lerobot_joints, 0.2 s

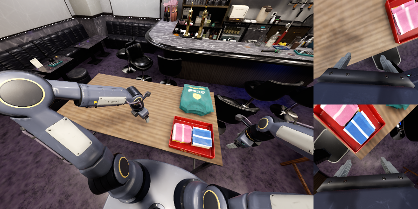R joints 0 4 -21 120 -18 41 -61, 363 -340 262, 17 3 -99, 76 -64 11, 90. L joints 28 14 39 123 139 -47 -172, 388 201 261, 17 -3 -98, -48 -87 -6, 90. Torso joints 592. Base. Camera 47 19 822, 63 16 -76, 25 -97 0
{"right_j1.pos": 0.1, "right_j2.pos": 4.1, "right_j3.pos": -20.8, "right_j4.pos": 120.4, "right_j5.pos": -17.8, "right_j6.pos": 41.4, "right_j7.pos": -61.0, "right_grip.pos": 82, "left_j1.pos": 27.8, "left_j2.pos": 14.2, "left_j3.pos": 39.2, "left_j4.pos": 122.9, "left_j5.pos": 138.7, "left_j6.pos": -46.6, "left_j7.pos": -172.0, "left_grip.pos": 82, "t1.pos": 591.9, "forward.pos": 0.0, "left.pos": 0.0, "turn_left.pos": 0.0}

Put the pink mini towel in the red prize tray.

{"done": true}
